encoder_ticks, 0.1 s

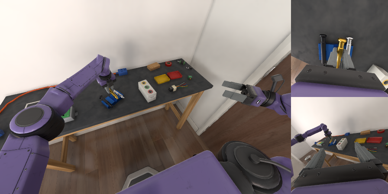R joints 78 139 87 112 28 -79 112, 311 -504 229, 77 64 -7, 61 -76 -21, 94. L joints 93 -1 83 40 60 102 33, 656 22 78, 12 4 -99, 39 -92 1, 19. Torso joints 724. Camera 123 -28 576, 60 -23 -76, -35 -94 0
2935,3625,3040,3320,2370,1145,3323,94,3111,2033,2991,2503,2727,3207,2423,19,724

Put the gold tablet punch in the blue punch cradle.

2935,3625,3039,3319,2371,1143,3323,94,3099,2013,2992,2423,2749,3246,2400,0,724
